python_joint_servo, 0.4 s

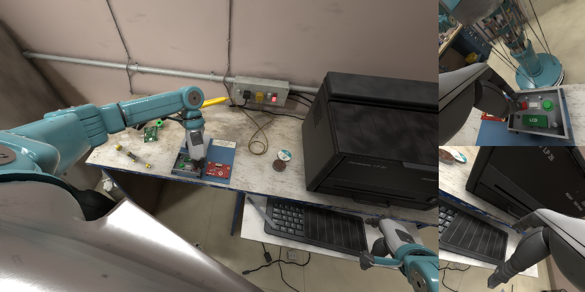R joints 2 29 -19 123 8 -74 31, 412 -232 68, 0 0 -100, 100 0 0, 96, tips 15 -12 123, 21 106 124, 4 106 125. L joints 43 46 -51 80 89 -93 -103, 383 293 48, -5 9 -99, 60 80 5, 0, tips 15 -37 124, 16 -56 125, 6 -43 73. Torso joints 330. Base. Head 31 53. Camera 123 38 627, 51 31 -80, 52 -85 0
right.servo_j([0.034, 0.504, -0.326, 2.141, 0.138, -1.299, 0.542])
right.gripper.move(0.096)
right.move_thumb(0.015, -0.012, 0.123)
right.move_index(0.021, 0.106, 0.124)
right.move_middle(0.004, 0.106, 0.125)
left.servo_j([0.753, 0.797, -0.897, 1.391, 1.560, -1.623, -1.791])
left.gripper.move(0.000)
left.move_thumb(0.015, -0.037, 0.124)
left.move_index(0.016, -0.056, 0.125)
left.move_middle(0.006, -0.043, 0.073)
torso.move(0.330)
base.move(0.000, 0.000, 0.000)
head.move(0.548, 0.933)

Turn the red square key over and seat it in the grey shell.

left.servo_j([0.689, 0.820, -0.862, 1.384, 1.580, -1.535, -1.891])
left.gripper.move(0.004)
left.move_thumb(0.015, -0.033, 0.124)
left.move_index(0.016, -0.062, 0.126)
